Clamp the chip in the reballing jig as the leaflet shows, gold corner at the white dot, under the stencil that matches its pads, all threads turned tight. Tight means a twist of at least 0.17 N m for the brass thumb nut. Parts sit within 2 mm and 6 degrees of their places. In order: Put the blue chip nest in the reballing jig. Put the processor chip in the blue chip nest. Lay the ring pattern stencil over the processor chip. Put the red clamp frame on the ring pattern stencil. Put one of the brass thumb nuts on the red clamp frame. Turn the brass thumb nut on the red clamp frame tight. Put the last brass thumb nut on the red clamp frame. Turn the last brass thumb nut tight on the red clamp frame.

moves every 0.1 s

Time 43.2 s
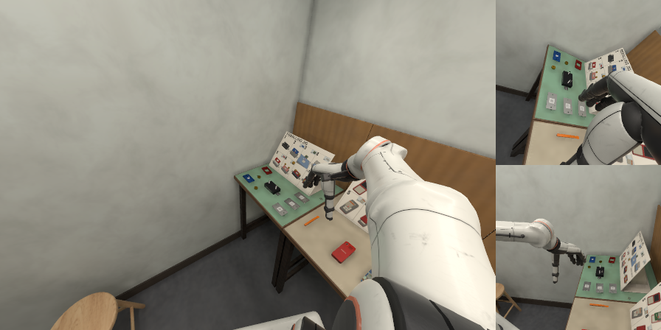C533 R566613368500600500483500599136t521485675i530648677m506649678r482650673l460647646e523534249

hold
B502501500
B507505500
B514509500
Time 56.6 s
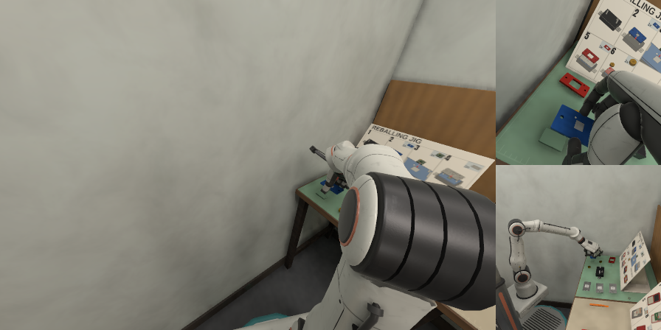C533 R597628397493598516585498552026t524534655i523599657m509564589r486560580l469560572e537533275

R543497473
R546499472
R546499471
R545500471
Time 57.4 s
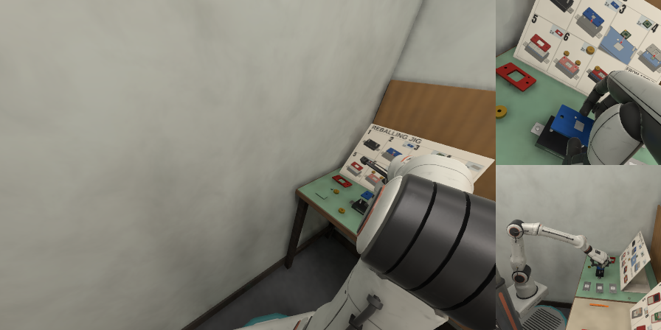C533 R631627376492598516585498553026t524534655i523599657m509564589r485561580l469560572e542533273

R502499498
hold
hold
hold
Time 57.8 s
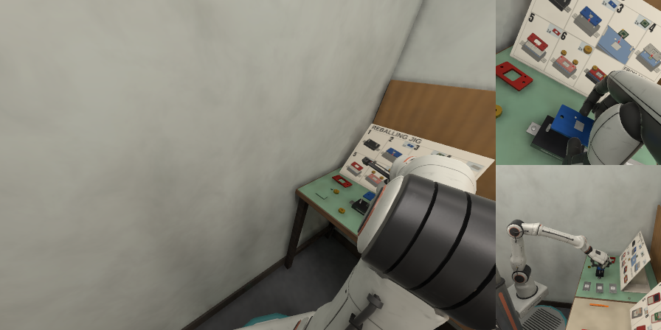C533 R632627375493598516585498552026t524534655i523599657m509564589r485561580l469560572e542533273

hold
R499500500
hold
hold
hold
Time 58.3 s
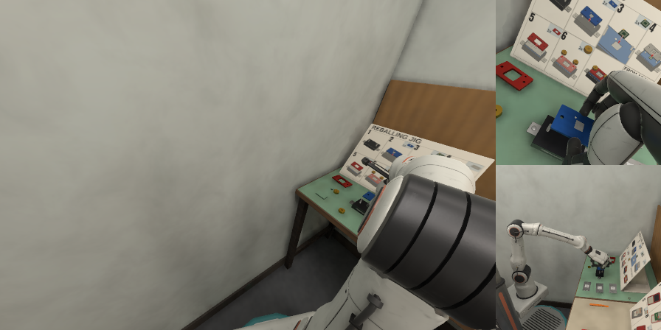C533 R632627375493598516585498552026t524534655i523599657m509564589r485561580l469560572e542533273

R494505501500500501500
R490510503501499502500
R491511502
R495509500
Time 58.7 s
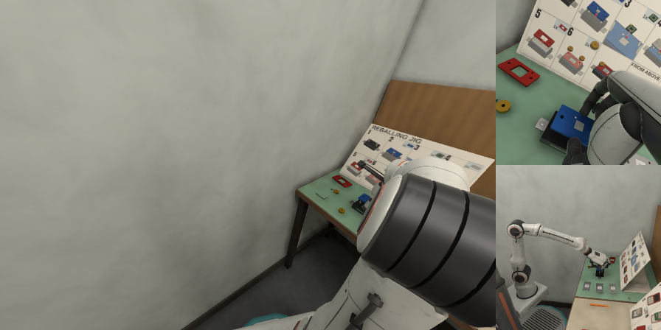C533 R628631376491598516585499553026t524534655i523599657m509564589r485561580l469560572e542534274

R498506500
R499505500
hold
hold
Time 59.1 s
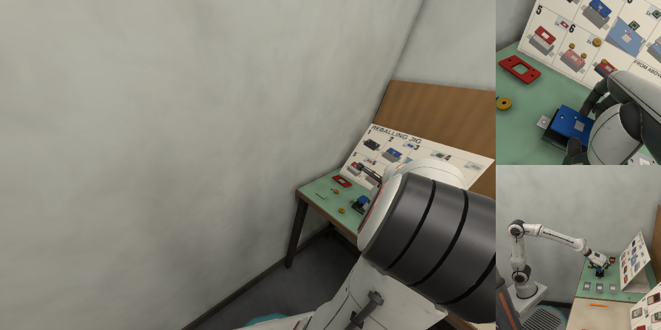C533 R628633376491598517585499553026t523534655i523599657m509564589r485561580l469560572e542534274

hold
R500504499
R500508499
R500509500
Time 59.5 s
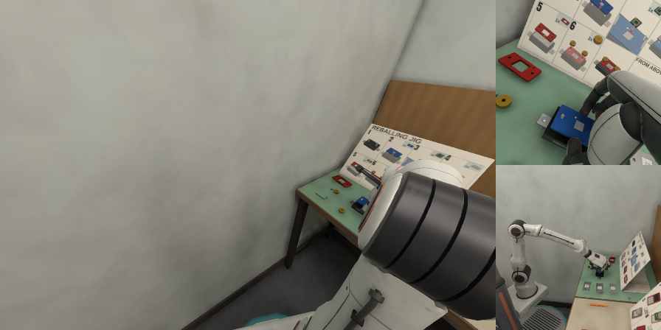C533 R628636376491598516585499553026t523534655i523599657m509564589r485561580l469560572e543534275

R499507500t501512496i502488496
Rt500504499i501496499
Rt500499500i500501500
Rt500499500
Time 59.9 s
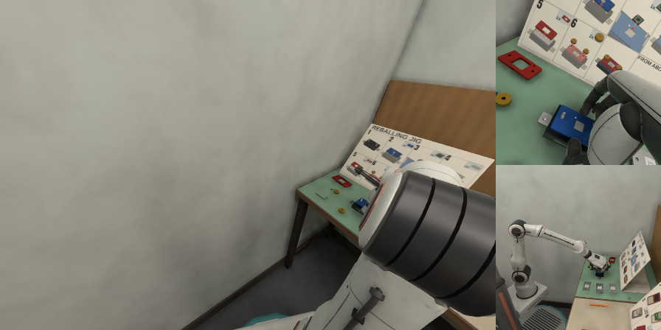C533 R628637376491598517585499553029t523533655i523601657m509564589r485561580l469560572e543534275

R500500500t500498500i500501500
Rt500499501i500501501
Rt500499501
R499500499
hold
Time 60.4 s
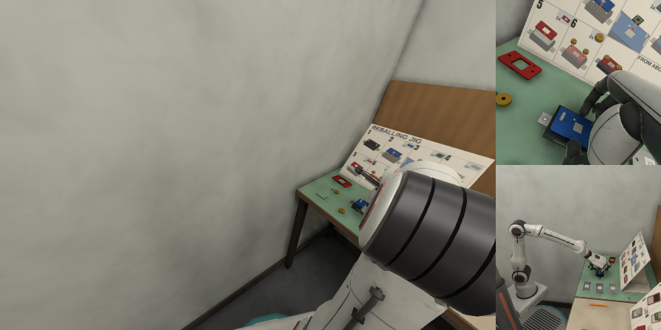C533 R628637376491598517585499553030t523532656i523602658m509564589r485561580l469560572e543534275

Ri499501500
Rt499498501r501500500l499500500
R499499499
R500492499
R501484499t500502499i500497498m500498517r500496514l502496513
R505476497500501500500t501509499i501491499
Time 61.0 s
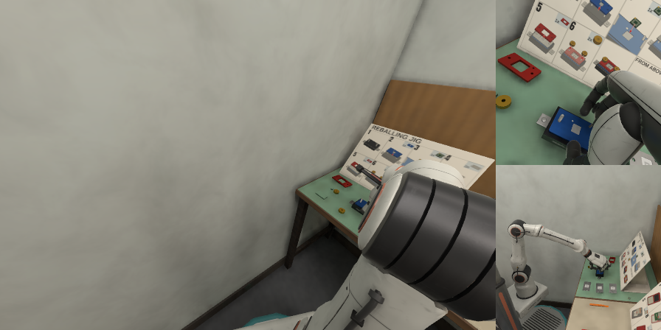C533 R628634376491598517585499553031t523531656i523602657m509563592r487559582l468558575e542534274

R511474493500503500500t502512498i502488499m500499513
R520483487499505500500i501488500
R528495482499506501500t501506500i501495500
R537503476499508501500t500499500i500497500
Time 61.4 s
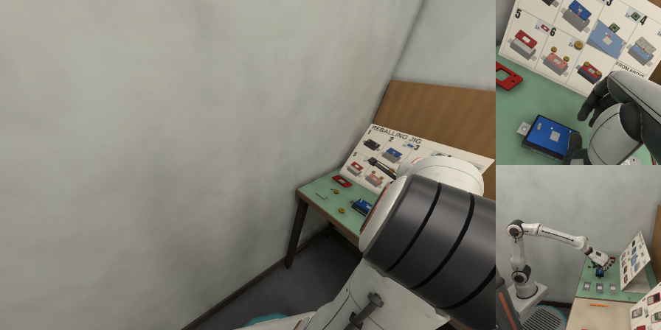C533 R637627371491598517588500547012t524542655i525589657m509562605r486557593l469555585e543534273

R543505473500510500500t500499500
R545505471500511500500t500501500i500498500
R545506470499511500500t500504500
R545505471499511500500t501504499i501496499m500500499r500500499l501500499
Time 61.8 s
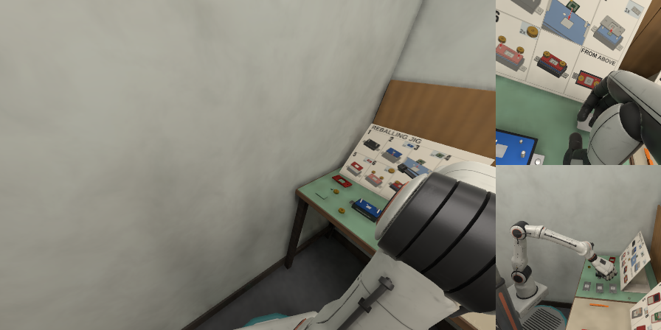C533 R654629360492598518594501535011t524542655i525588657m509562605r486557594l469555585e550535276

R546505471499511500500t500502500i500499500m500500501r499500500l501500500
R546505470499511499500t500502499i500497499m500500499l501500499
R544505472499510499500t500501500i500501500m500500501r500500501l500500501
R544505479499509499500i500501500l500500501
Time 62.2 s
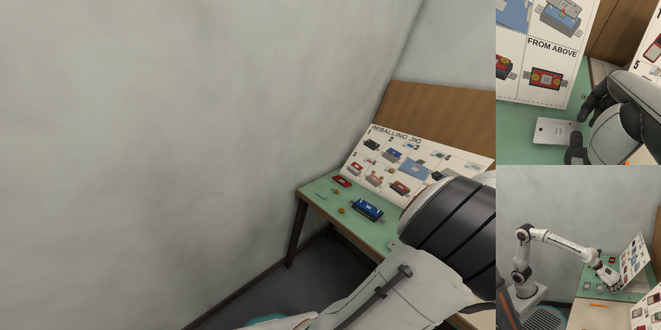C533 R677632346494598518598503518006t525546654i525586656m509562605r486557593l470555585e561539278

R544504487499508499500l501500500
R544503499499507499500l500500499
R542501510499505499500
R531500514
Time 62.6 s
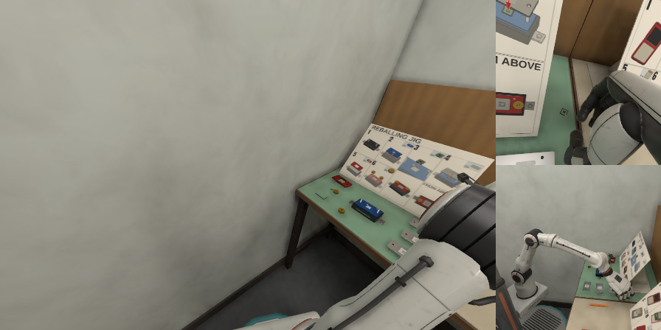C533 R694634343494598518600504508007t525546654i525587657m509562606r486557594l470555585e575546283

R518499513
R508499508
R502499503
hold
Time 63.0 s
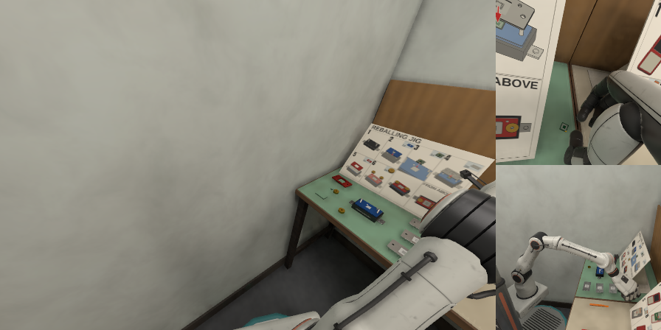C533 R701634347495598517600504507007t525546654i525588657m509562606r486557594l469555584e580550286

hold
hold
hold
R501503505
R502508509
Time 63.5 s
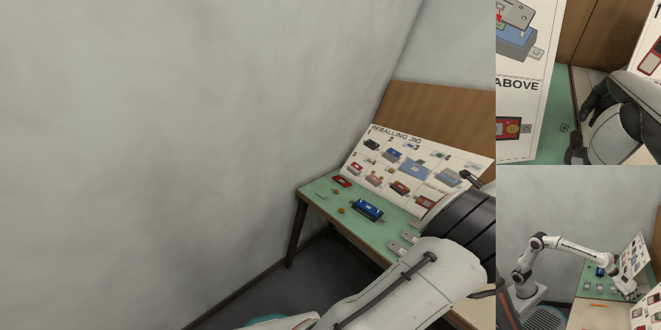C533 R701634348496598518600503507007t525546654i525588657m509562606r486557594l469555584e580550286

R502513510500501500500
R502514508500501499500
R501514505
R500511501
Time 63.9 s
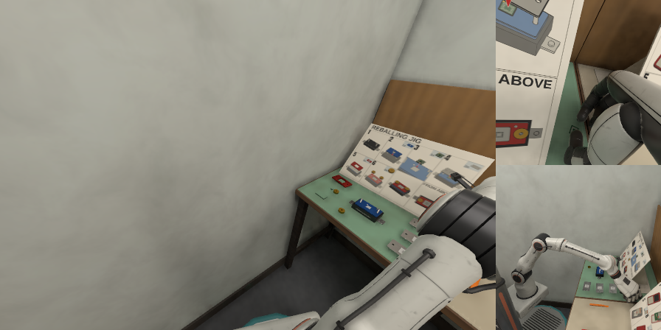C533 R703641352496598517600503507007t525546654i525588657m509562606r486557594l469555584e582553288

R499508499
R499506500
R499504500
hold
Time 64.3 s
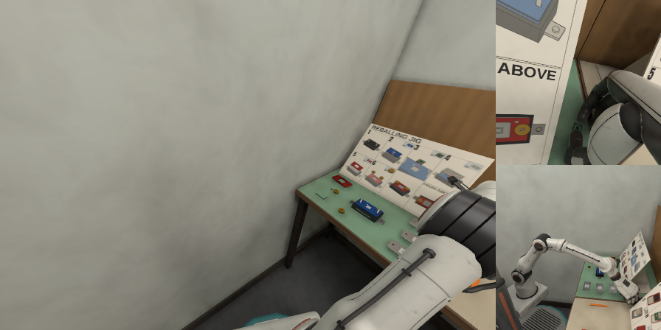C533 R703644352496598518600503507007t525546654i525587656m509562606r486557594l469555584e583553289

hold
Rt500502500i500498500
Rt499505500i500496500
Ri500496500
Ri500496500
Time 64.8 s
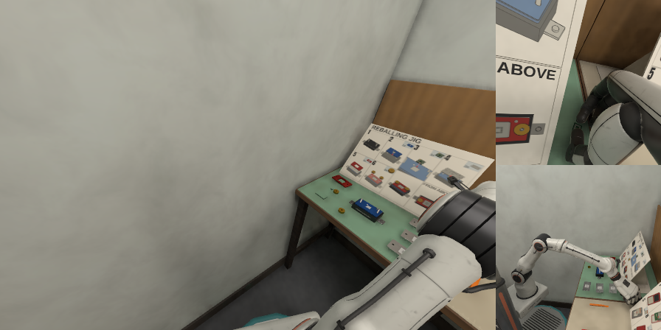C533 R703644352496598518600503506001t524551654i525584656m509562606r486557594l469555584e583553289

Rt500502500i500496500
Rt500502500i500496500
Rt501499500i500499500
Rt501501499i501498499m500500497r500501497l501500498
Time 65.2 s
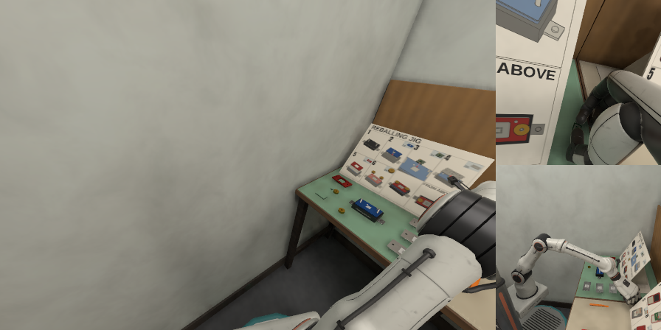C533 R703644352496598518600503506000t524551655i526582657m509562605r486557594l469555584e583553289

Rt501502498m500499495r500500496l501501496
Rt500504499i500497499r500500496
Rm500500495r500500496l501501496
Rm500500495r500500496l501501497
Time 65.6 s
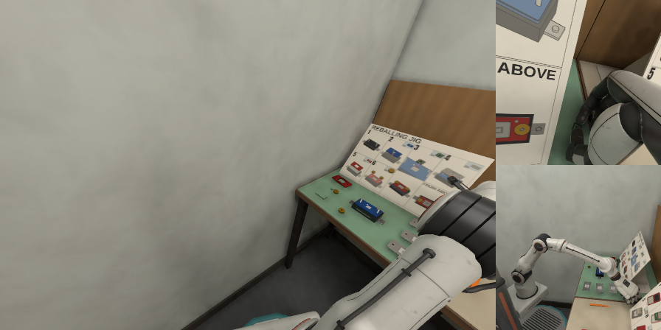C533 R703644352496598518600503506000t524551655i526582656m509561599r486557588l470557579e583553289

Rr500500496l500501497
R499499500t501504498i501496498m500500496r500501496l500501497
R499495500t501505498i501495498m500500496r499501496l500501497
R500489500m500500496r499501496l500501497
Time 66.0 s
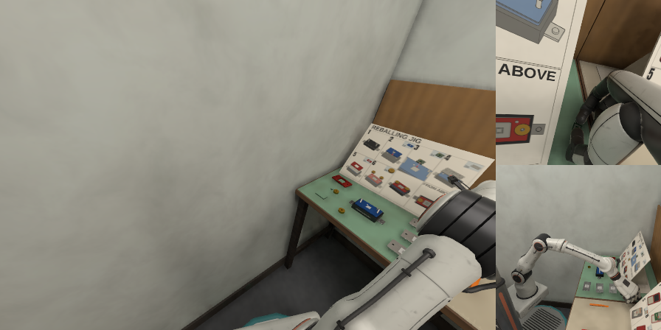C533 R703643352496598517600503506000t524551655i526582657m509561594r486558584l470558575e583553289

R500477500m500501496r499501497l500501497
R498469498t500503499i500497499m500502498r500502498
R493468494m500502501r500502500l501500501
R486474490m500501503r500501502l501499502
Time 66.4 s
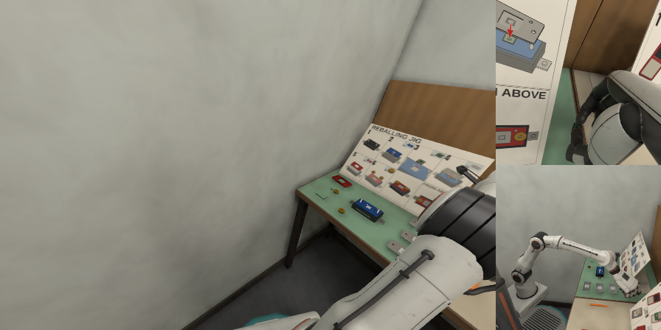C533 R702632351497598518600502506000t524551655i526582657m509563591r486559581l469559573e580550287

R477485484500501500500m500500503r500500503l501499503
R468494479500504500500t500502499m500499503
R460498480500511501500
R455499484499518501500t500503498m500500501
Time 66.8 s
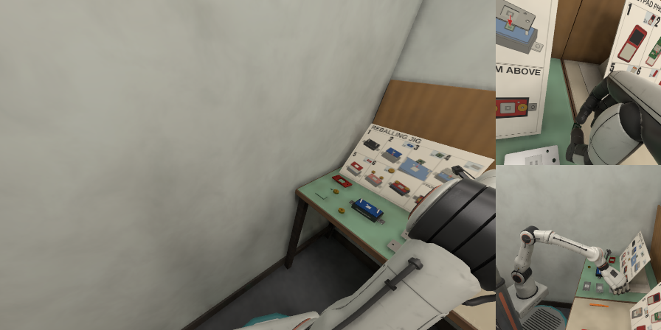C533 R686628342499598519600502494000t524551655i526582657m509562595r486559584l470558576e566541281

R458500491498524501500i501496498m500501499r500500499l500500499
R463500498499527501500t501504498m500501497r499501498l500500498
R464500502498530501500t501505498i501495498m500501496r499501497l500501497
R459500503498535501500r500501497
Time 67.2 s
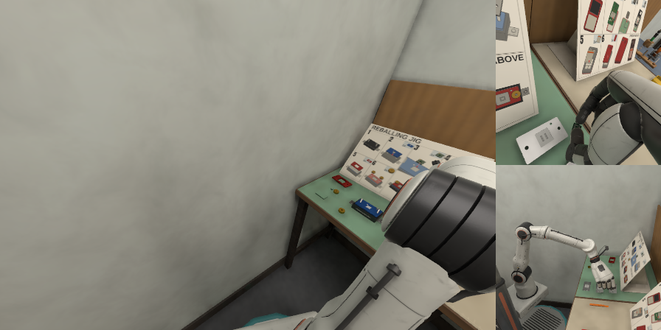C533 R670628341507598518588502452001t524551655i526582657m509563592r485560582l469559574e555537280

R456500505498538501500m500501497r500501497l500501498
R454500505498540501500i501494497
R454500505499540502500
R455500505499540502500
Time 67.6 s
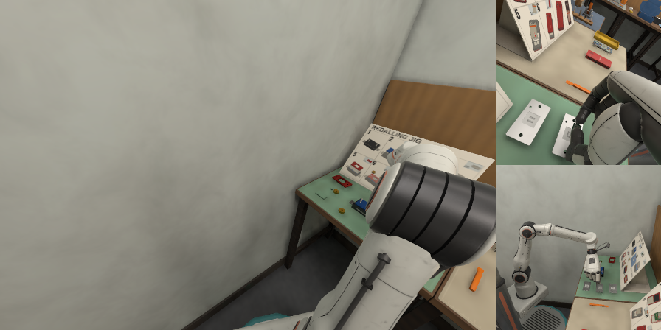C533 R653628342516598513552503414001t524551655i526582657m509564589r486561580l469559572e553538286

R455501506499541502500
R455501506499541502500
R456501505499540503500
R458501505499538503500
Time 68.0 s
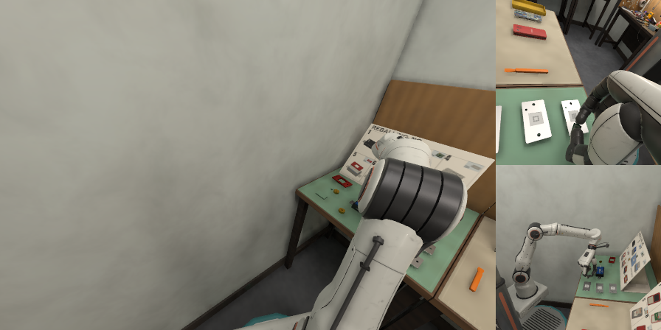C533 R631628344520598500485503401001t524550655i526582657m509564589r486561580l469559572e557542296

R462504505500534502500
R470510504500527502500
R480517502500518502500
R490525500500509502500
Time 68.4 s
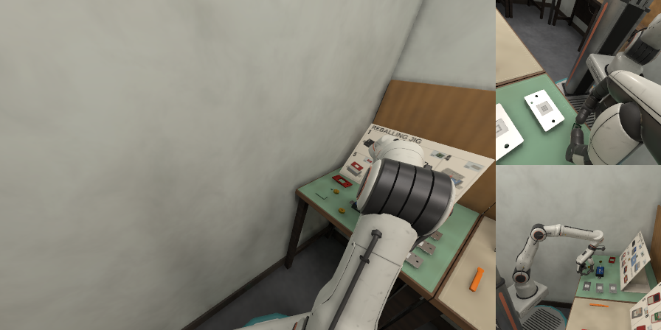C533 R620633345518598493451503413001t524550655i526582657m509564589r486561580l469559572e560545300

R496526500500503502500
R499523500
R500517500
R499510499
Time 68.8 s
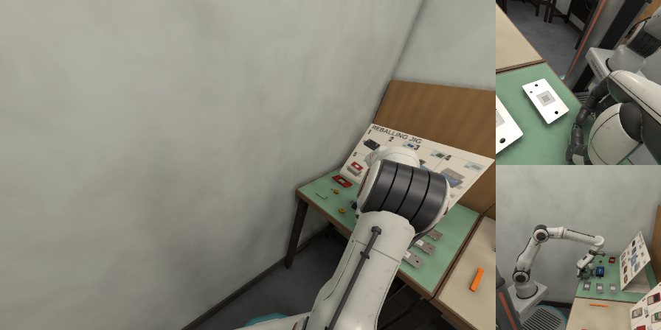C533 R619643345516598493450502413001t524550655i526582657m509564589r486561580l469559572e562547303

R499504499
Rt500505498i501496498
Rt500504498i500497498m500500501
Rt500503499m500499503r500499502l501499502
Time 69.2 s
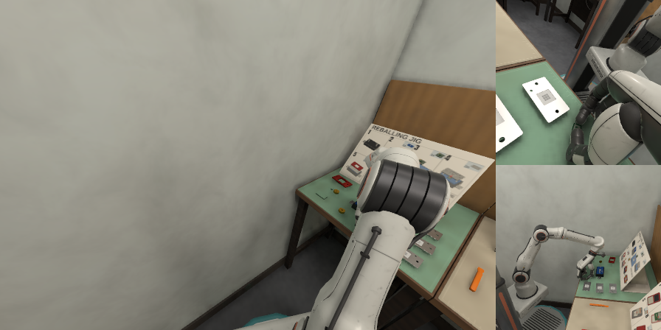C533 R619644345516598493450502413001t524551655i526582657m509564590r486561580l469559572e562547303

Rm500499504r500499503l501499503
Rt500502499i500499499m500499501r500500501l501499502
Rt500501500i500500501m500501498r500501498l500501499
Rt500499500i500501501m500501497l500501498
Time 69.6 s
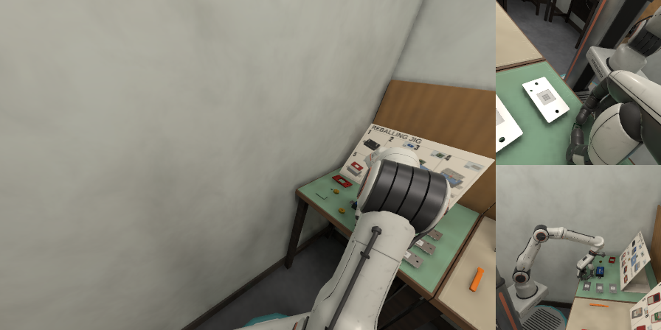C533 R619644345516598493450502413001t524551655i526582657m509564591r486560581l469559574e562547303

Rt500498500i500502500
Rt500497500i500503500m500500501
Rt500496500i499505500m500498507r500499502l501497504
Ri499504500m500499508r500497509l500498504
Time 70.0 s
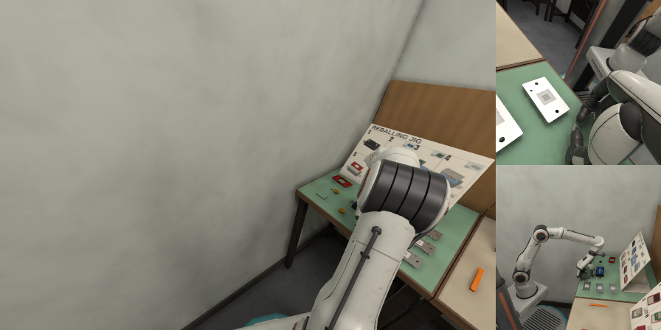C533 R619644345516598493450502413005t524548655i525585657m509563592r486560581l469558573e562547303

Rm500500509l501498508
Rm499500508r500499505l501499506
Rm500498506r500500503l501500504
Rm500499504r500500503l500500502
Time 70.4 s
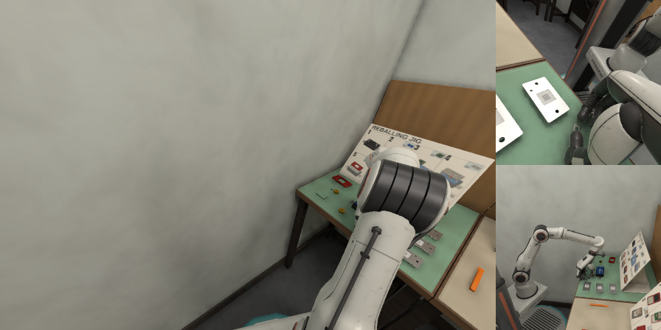C533 R619644345516598493450502413008t524546655i525588657m509561603r486558590l469556582e562547303

Rl500500503
Rr500500503
Rm499500501
Rl501499501
R499496499
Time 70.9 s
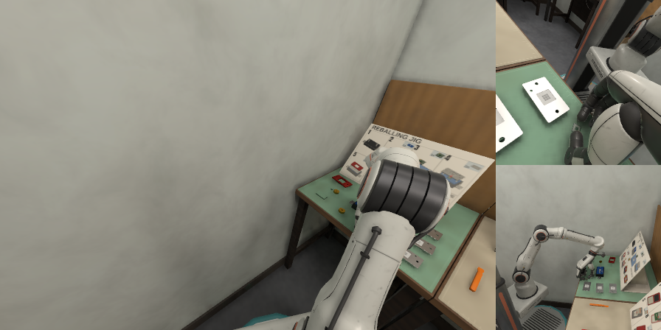C533 R619644345516598493450502413008t524546655i525588657m509561605r486558593l469556584e562547303

R499489499
R500483500500497499500
R500483499500490499500
R499487498500482500500
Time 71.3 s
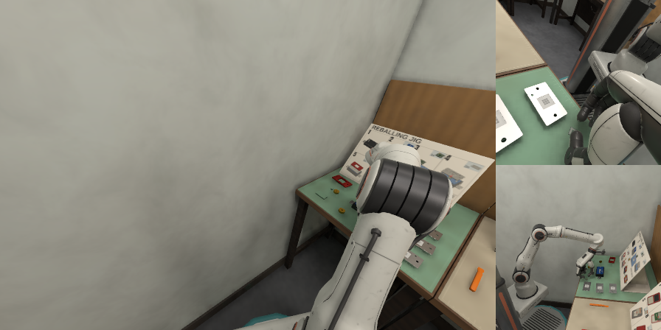C533 R620638345517598495457503410008t524546655i525588657m509561605r486557593l470555585e559545300

R500493498500474500500
R500497498500468500500
R500498497500464500500
R501498497500462499500
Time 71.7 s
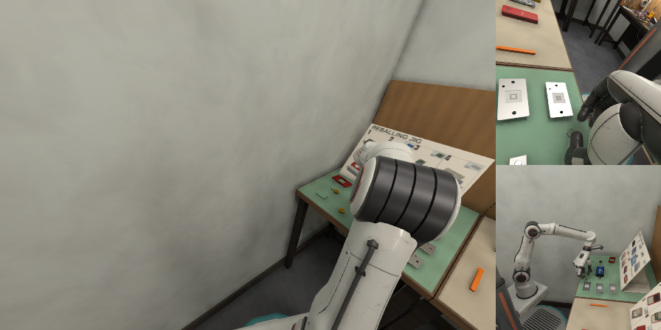C533 R620636344517599502495503400008t524546655i525588657m509561605r486557593l470555585e551540293

R501498497500461499500
R500498497500461500500
R501497497500461500500
R502497497500461499500
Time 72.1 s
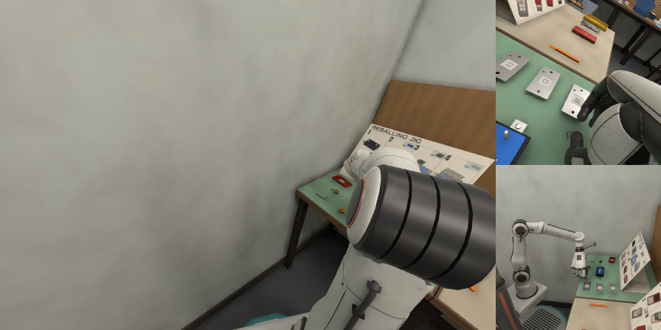C533 R620636344512599512558503419008t524546655i525588657m508561605r486557593l470555585e541534277

R502498497501462499500
R501498498501461500500
R501498498501461500500
R502498498501464499500
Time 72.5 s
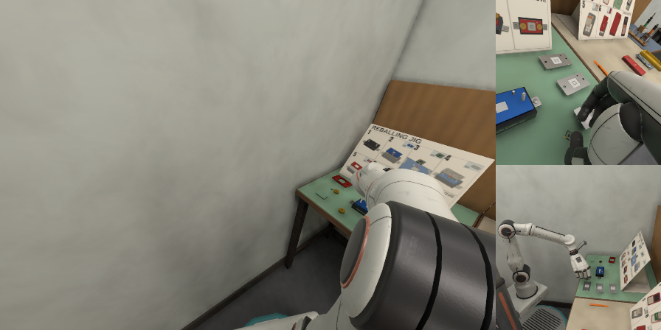C533 R621635344504599516591503459008t524546655i525588657m508561605r486557593l470555585e531532261

R502498498501468499500
R501498499501471500500
R501498499502476500500
R502498499502480500500
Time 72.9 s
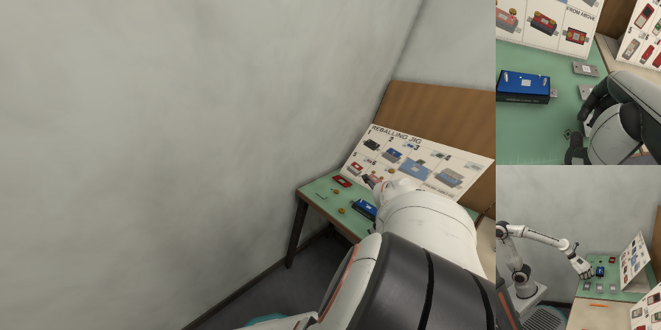C533 R621635343495599516599504511008t524546655i525588657m508561605r486557593l470555585e525533256

R502498499501482499500
R502499500501483500500
R501499500501483500500
R502498500501483500500
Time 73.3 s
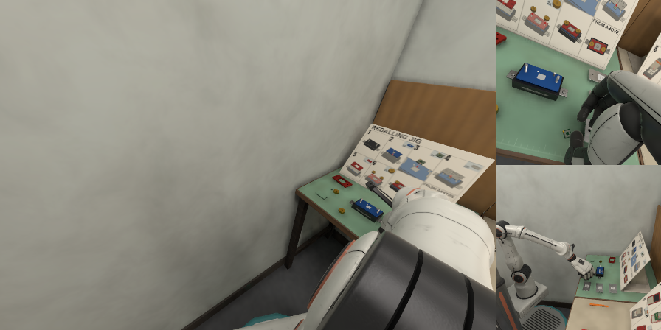C533 R621635343491599514593503538008t524546655i525588657m508561605r486557593l470555585e523533256

R502498500501484500500
R502499500501484501500
R501499500501483501500
R501499500501482500500
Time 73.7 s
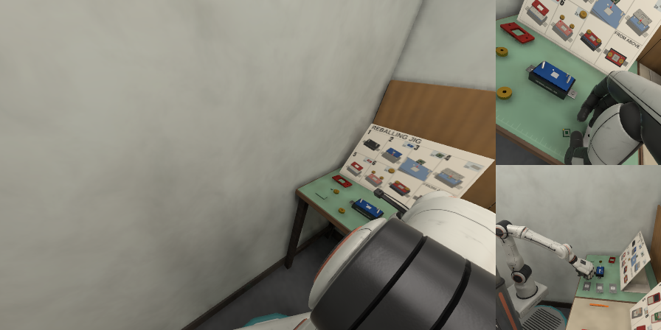C533 R622634343487599511580503560008t524546655i525588657m508561605r486557593l470555585e526533259

R501499500501480500500
R501499500501478501500
R501498501501479501500
R501498501501483501500
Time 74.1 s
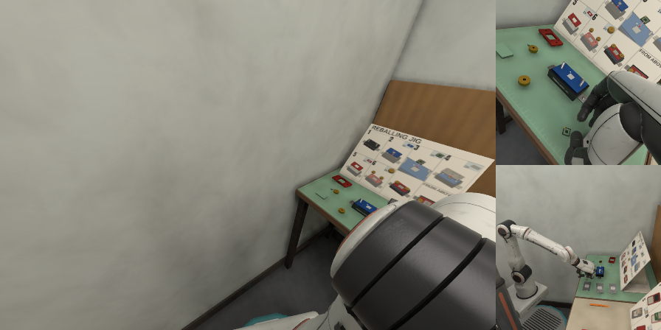C533 R622634343485599507556503583008t524546655i525588657m508561605r486557593l470555585e532532263

R501499500501489501500
R500500500501495501500
hold
R500500500500500501500
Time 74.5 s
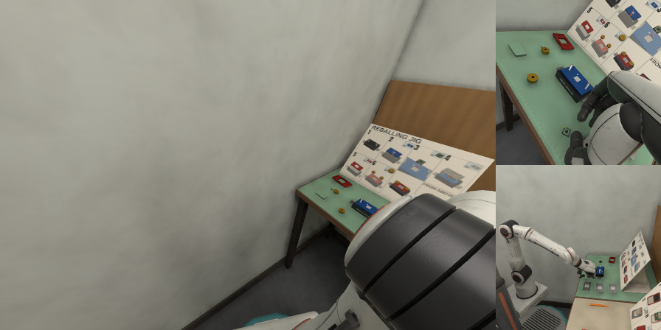C533 R622634343484598506547502588008t524546655i525588657m508561605r486557593l470555585e535532265

hold
Ri501499500
R498501501
R496506502500501500500i500499500
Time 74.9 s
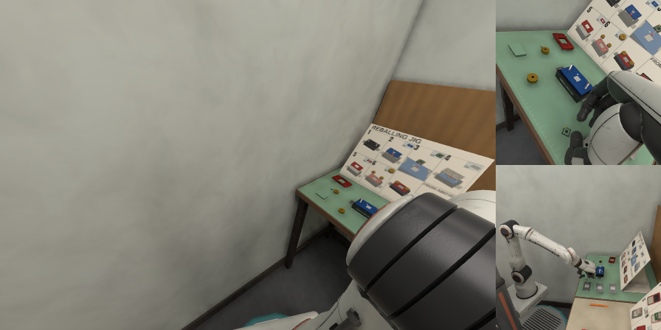C533 R622634343483598506547503588008t524546655i526588657m508561605r486557593l470555585e536533265

R495512503500502500500
R496515503
R497515502
R498512501
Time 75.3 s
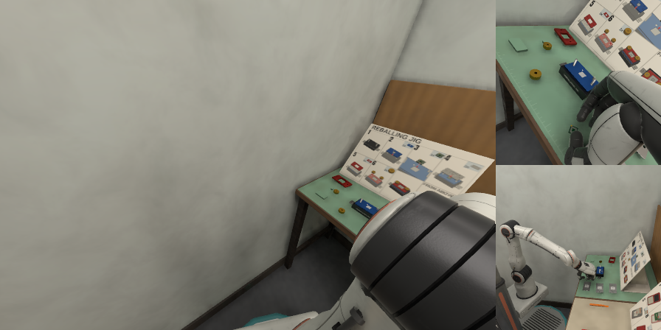C533 R621639344483598506549503587007t524546655i525588657m508561605r486557593l470555585e537533266

R499509500
R499507500
R500505500
R500502500
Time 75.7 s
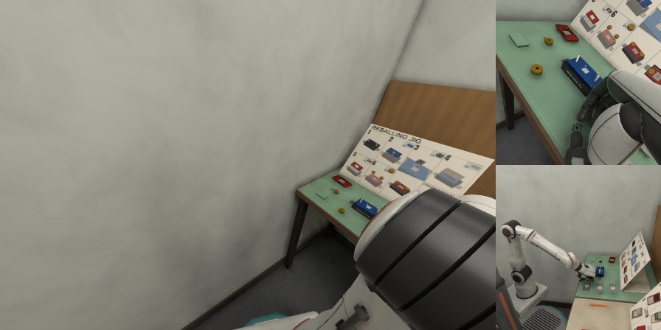C533 R620644344483598506549503587007t524546655i525587657m508561605r486557593l470555585e538533267

hold
Rt501502500i500498500
Rt500505500i500495500
hold
Rt500504500i500495500
